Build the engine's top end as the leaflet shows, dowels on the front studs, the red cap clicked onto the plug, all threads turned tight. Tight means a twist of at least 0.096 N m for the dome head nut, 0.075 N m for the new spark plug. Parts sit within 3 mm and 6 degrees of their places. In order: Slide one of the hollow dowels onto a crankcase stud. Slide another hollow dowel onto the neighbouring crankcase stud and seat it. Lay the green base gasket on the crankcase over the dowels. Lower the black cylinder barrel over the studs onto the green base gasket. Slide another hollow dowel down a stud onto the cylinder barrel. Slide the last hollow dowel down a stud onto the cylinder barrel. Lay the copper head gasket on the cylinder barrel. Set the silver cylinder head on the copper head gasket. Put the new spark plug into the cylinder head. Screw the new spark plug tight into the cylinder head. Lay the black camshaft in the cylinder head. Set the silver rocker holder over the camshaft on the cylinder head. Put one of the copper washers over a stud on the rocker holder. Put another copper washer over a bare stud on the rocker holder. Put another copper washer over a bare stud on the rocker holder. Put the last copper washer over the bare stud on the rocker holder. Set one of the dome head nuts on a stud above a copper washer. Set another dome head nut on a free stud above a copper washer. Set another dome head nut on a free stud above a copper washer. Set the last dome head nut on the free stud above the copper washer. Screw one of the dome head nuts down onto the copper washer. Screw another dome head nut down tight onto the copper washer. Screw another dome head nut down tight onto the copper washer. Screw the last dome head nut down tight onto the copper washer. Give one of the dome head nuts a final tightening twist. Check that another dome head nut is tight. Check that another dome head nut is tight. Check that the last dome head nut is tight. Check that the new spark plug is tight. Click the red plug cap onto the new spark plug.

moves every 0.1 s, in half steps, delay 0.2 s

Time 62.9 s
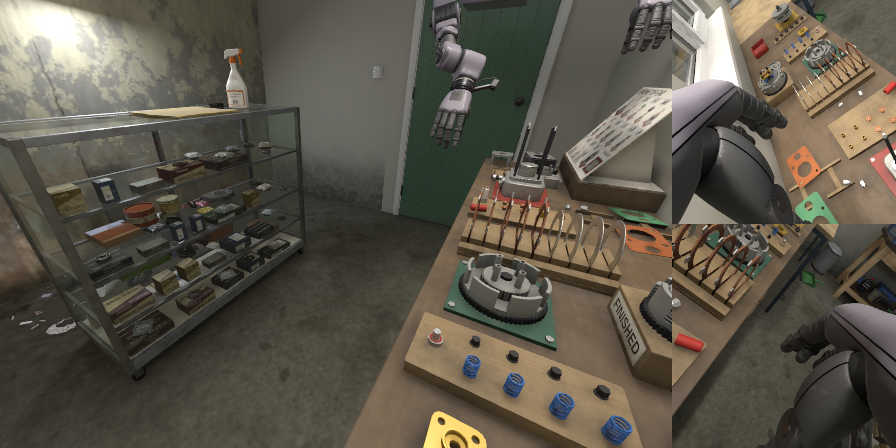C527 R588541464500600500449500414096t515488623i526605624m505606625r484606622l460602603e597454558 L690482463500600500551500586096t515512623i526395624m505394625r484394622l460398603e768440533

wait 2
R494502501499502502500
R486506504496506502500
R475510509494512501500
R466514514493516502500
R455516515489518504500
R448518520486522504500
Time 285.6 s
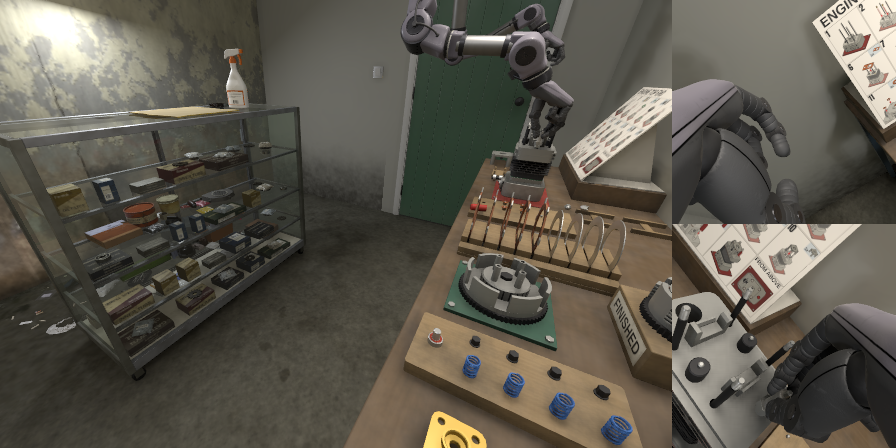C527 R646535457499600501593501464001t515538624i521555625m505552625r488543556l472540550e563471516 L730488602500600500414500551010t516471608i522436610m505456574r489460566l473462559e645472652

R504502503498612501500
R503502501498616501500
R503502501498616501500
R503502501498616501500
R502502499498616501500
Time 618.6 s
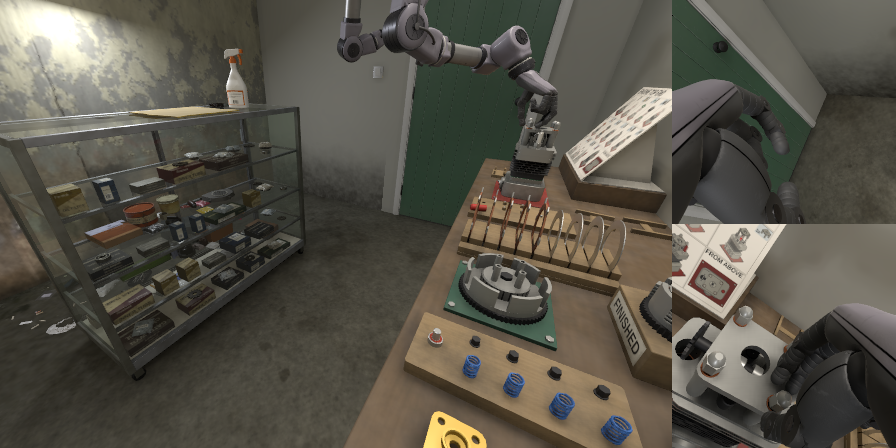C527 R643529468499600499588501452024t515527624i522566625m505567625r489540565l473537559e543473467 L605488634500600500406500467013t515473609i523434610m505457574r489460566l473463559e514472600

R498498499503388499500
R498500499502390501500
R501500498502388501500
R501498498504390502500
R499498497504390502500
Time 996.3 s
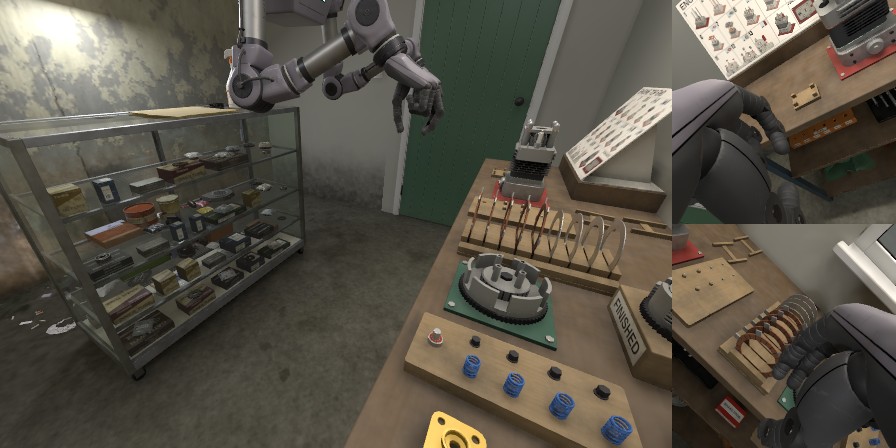C527 R540524408500600500594500467036t515521624i523572625m505572625r489540566l473538560e448508442 L591524556500600500405500532013t515473609i523434610m505457574r489460566l473463559e498508586

hold
R500500500
hold
B500501499
B498503495
B496506489
B494510482
B492514476
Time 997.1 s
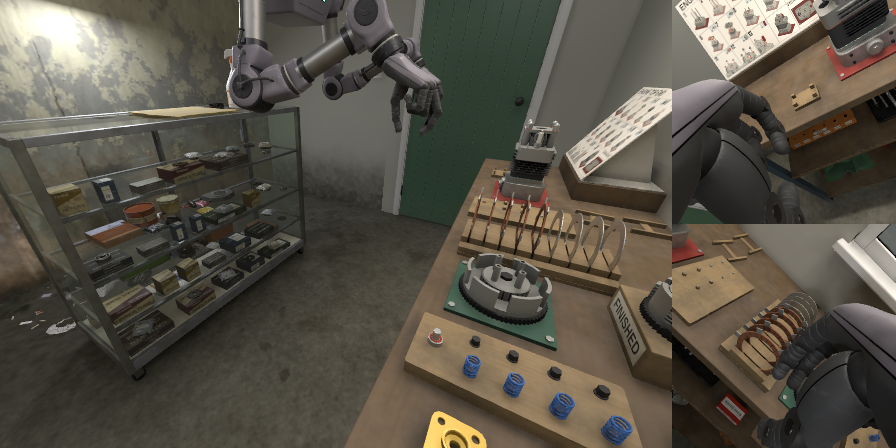C527 R539524408500600500594500467036t515521624i523572625m505572625r489540566l473538560e448508443 L592524556500600500406500533013t515473609i523434610m505457574r489460566l473463559e498508587

B490517471
B488521465
B486524459
B485526455
B484529450
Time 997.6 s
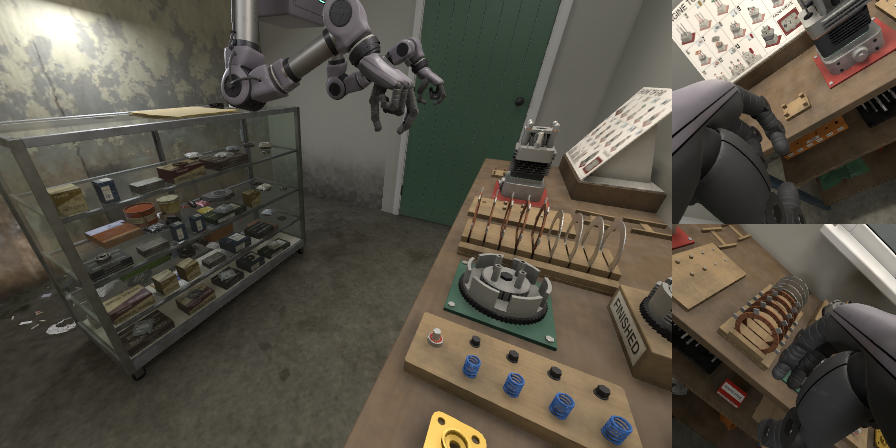C527 R527524410500600500591500458036t515521624i523572625m505572625r489540566l473538560e439508454 L593524553500600500409500542013t515473609i523434610m505457574r489460566l473463559e503508592

B482533445
B480536440
B479538436
B479539433
B478542429
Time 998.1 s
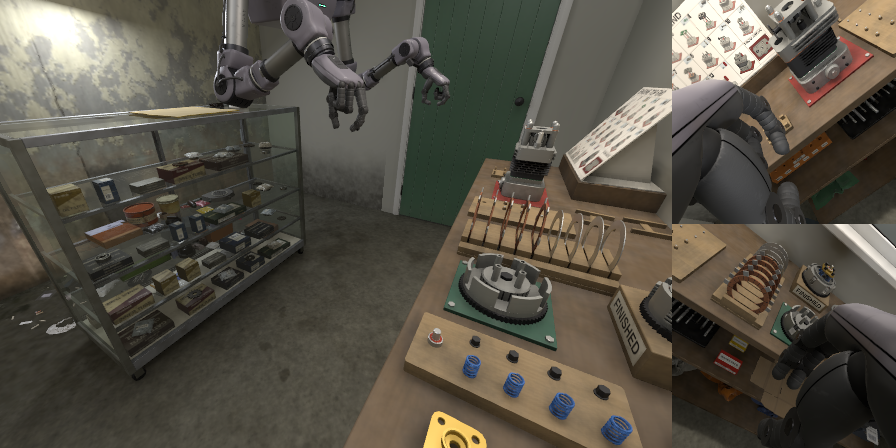C527 R499524421500600501579501439036t515521624i523572625m505572625r489540566l473538560e422508485 L595524545500600500421499561013t515473609i523434610m505457574r489460566l473463559e518508604

B476545424
B476546423
B475547421
B474549418
B474551416
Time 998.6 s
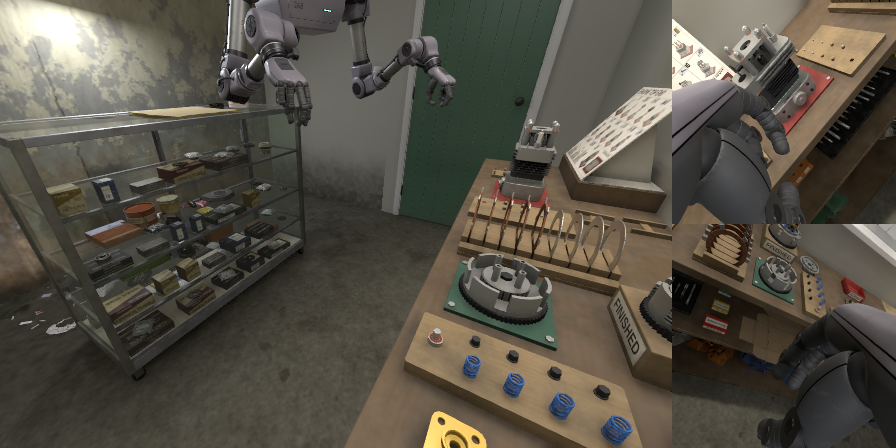C527 R472524439500600501561501421036t515521624i523572625m505572625r489540566l473538560e413508517 L596524536500600501438499579013t515473609i523434610m505457574r489460566l473463559e534508611

B474551416
B474551415
B474551415
B473551414
B474550416
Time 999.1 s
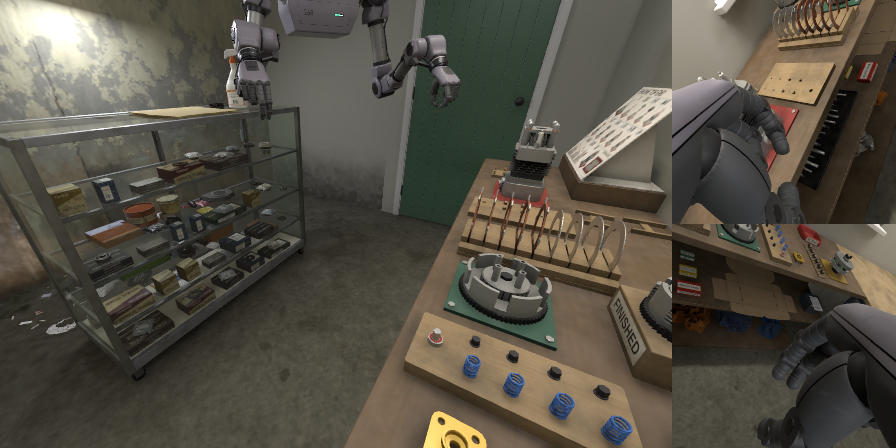C527 R443524475500600500530500405036t515521624i523572625m505572625r489540566l473538560e416508573 L592524523500600501469499595013t515473609i523434610m505457574r489460566l473463559e563508615

B474550417
B474550417
B475548420
B476547421
B476545425
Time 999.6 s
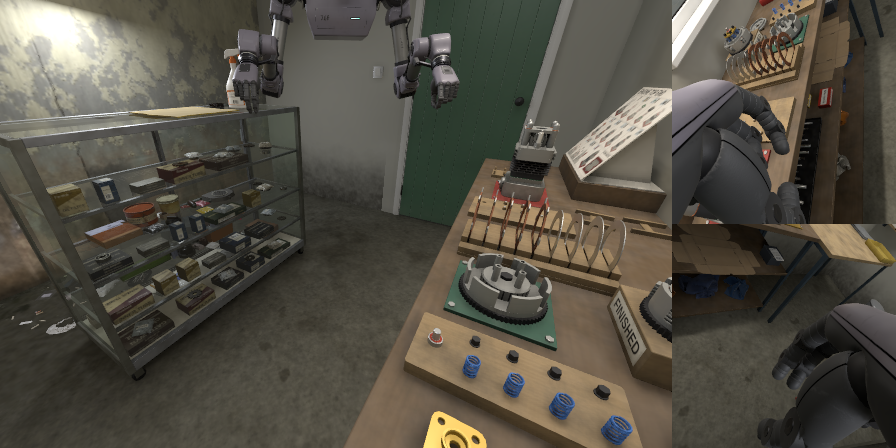C527 R430524510501600500502500400036t515521624i523572625m505572625r489540566l473538560e429508608 L587524514500600501497499600013t515473609i523434610m505457574r489460566l473463559e582508612

B477542429
B478541431
B479539434
B481536440
B482533443
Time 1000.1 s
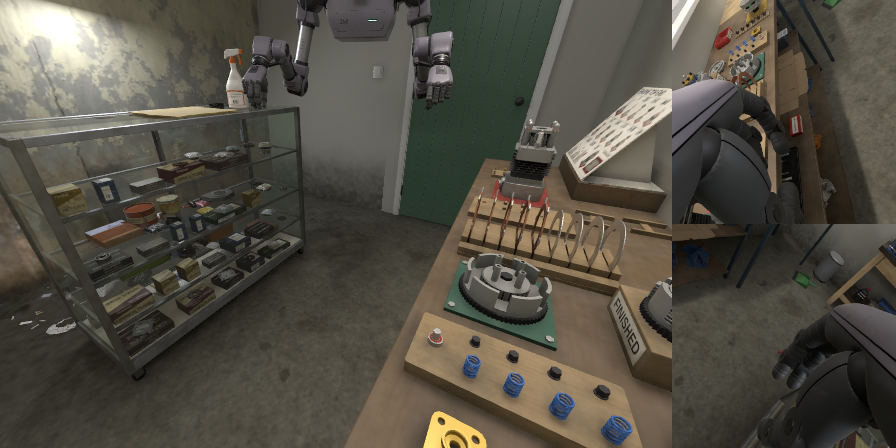C527 R427524551501600500472500404036t515521624i523572625m505572625r489540566l473538560e459508647 L578524507500600501528499596013t515473609i523434610m505457574r489460566l473463559e604508600

B483530448
B484528453
B486525459
B488521464
B490518469
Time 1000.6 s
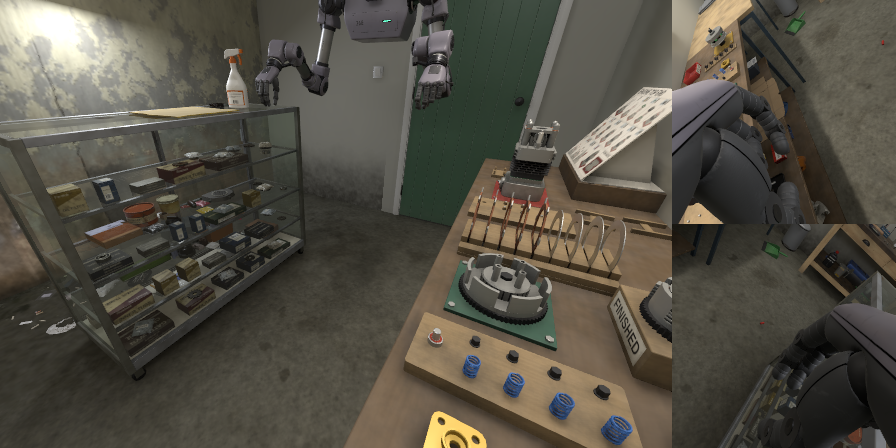C527 R432524575501600500454500411036t515521624i523572625m505572625r489540566l473538560e478508661 L572524503500600500545499589013t515473609i523434610m505457574r489460566l473463559e614508592

B491514475
B493511481
B495507487
B498504493
hold
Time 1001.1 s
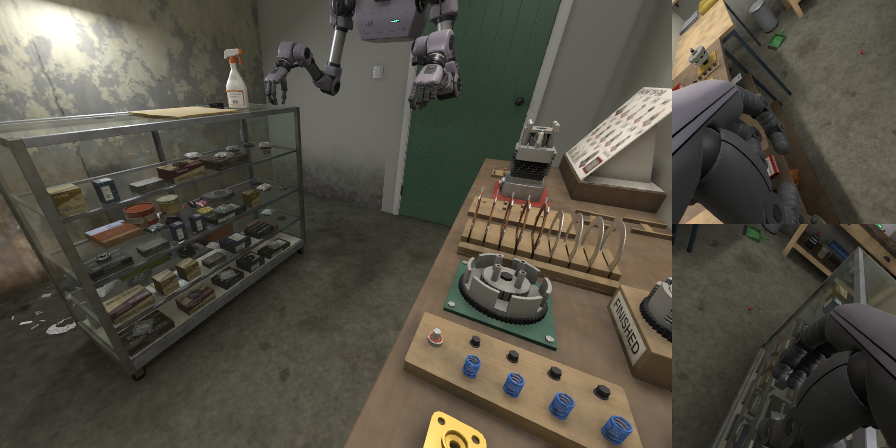C527 R436524589500600500445500417036t515521624i523572625m505572625r489540566l473538560e492508669 L568524502500600500555500584013t515473609i523434610m505457574r489460566l473463559e619508585

hold
hold
hold
hold
R504500507500502500500
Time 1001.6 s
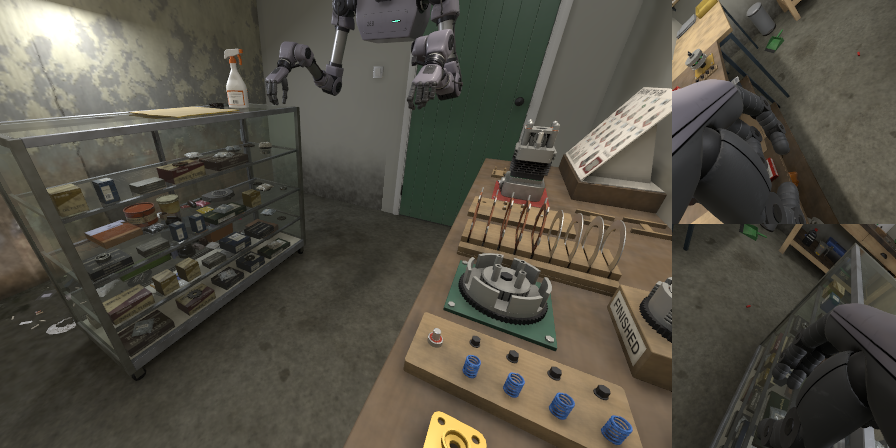C527 R437524590500600500444501417036t515521624i523572625m505572625r489540566l473538560e493508670 L567524502500600500556500583013t515473609i523434610m505457574r489460566l473463559e620508584

R508500514500504500500
R509500516500504500500
R508500514
R505500509500502500500
hold
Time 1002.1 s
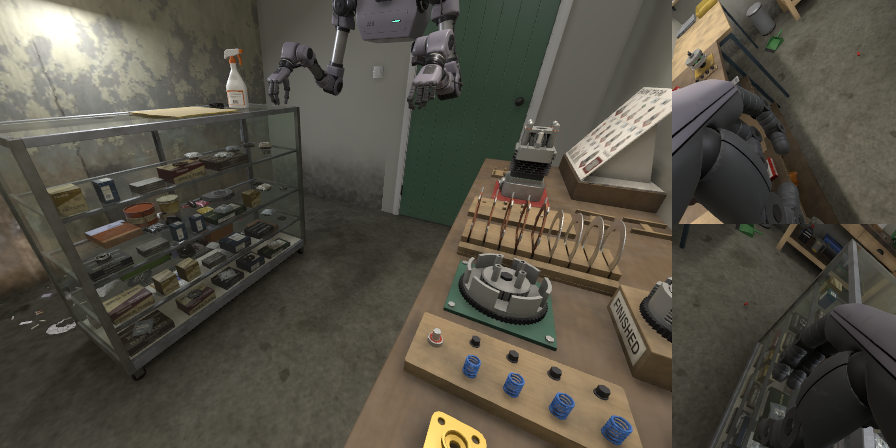C527 R438524593500600500442500419036t515521624i523572625m505572625r489540566l473538560e495508673 L567524502500600500556500583013t515473609i523434610m505457574r489460566l473463559e620508584

hold
hold
B503500500
B509500500
B515499500
